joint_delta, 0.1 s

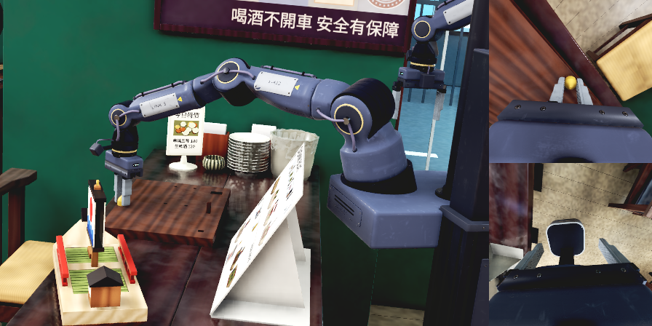R joints -26 20 2 113 -22 59 41, 367 -84 1059, 0 0 -100, 0 -100 0, 110. L joints 37 77 -51 29 38 67 59, 482 654 787, 0 0 -100, 90 44 -1, 23. Torso joints 579. Base. Camera -1474 885 1433, 93 -26 -26, -25 -97 8

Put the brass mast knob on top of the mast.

R500500500501500500500500 L477450497576499489500477 B500500500
